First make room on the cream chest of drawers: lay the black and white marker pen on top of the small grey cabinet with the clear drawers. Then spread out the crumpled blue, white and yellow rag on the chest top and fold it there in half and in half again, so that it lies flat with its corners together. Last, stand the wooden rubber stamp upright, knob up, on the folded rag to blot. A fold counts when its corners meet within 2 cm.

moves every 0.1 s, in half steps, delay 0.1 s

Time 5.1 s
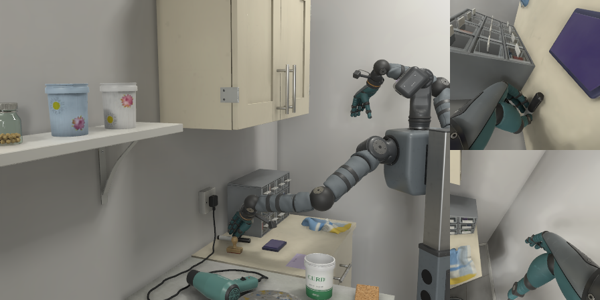C508 R645531739500600500470500595096t515488623i521606624m504606625r487607622l472604602e718503720 L510644684448583519466500406009t515465624i521440626m504443625r488447622l472445609e579590620

L514416493503496501500t502493498i500509497m500502499
L515406495506494499500t501493498i500508497
L513402496510490497500i499508497m500502499
L513398498510488497500t502490497e505482482
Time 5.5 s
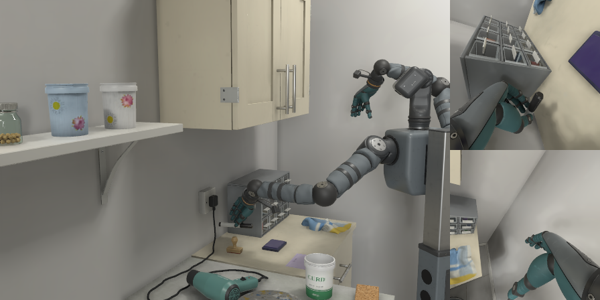C508 R645531739500600500470500595096t515488623i521606624m504606625r487607622l472604602e718503720 L512627683447583519469502405010t515466624i521440626m504443625r488447622l472445609e580584613

L513398498510486497500t502488496i499509497e501486488
L512398501510486497500e498484492
L513400505510486497500t502487496i500510497m500503499l500501500e496482495
L520404519511482499500e491480500
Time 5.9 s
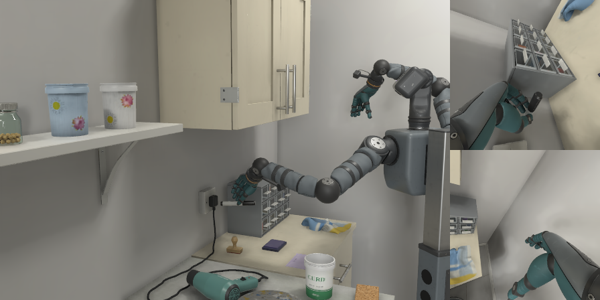C508 R645531739500600500470500595096t515488623i521606624m504606625r487607622l472604602e718503720 L514605683447582520479510403009t515466624i521440626m504443625r488447622l472445609e581580609

L525416539511476499500t502489497e487480504
L530442563508470498500t501491497i499509497m500502499e479476512
L535468583506466499500t501492498m500501500e468470526
L538488593504466500500i499508498e459460540
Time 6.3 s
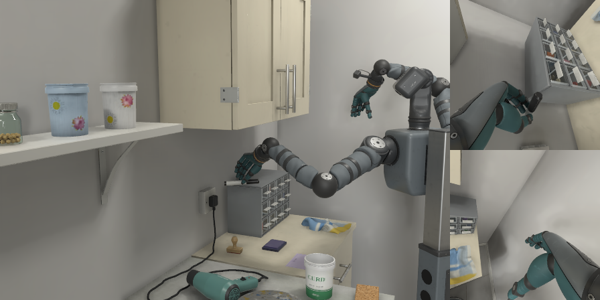C508 R645531739500600500470500595096t515488623i521606624m504606625r487607622l472604602e718503720 L519588691444582516497517401009t515466624i522440626m504444625r488447622l472446609e578575610

L539498595504466500500e453452554
L534502586504468500500e454450562
L527504571502474499500
L518512547497482499500
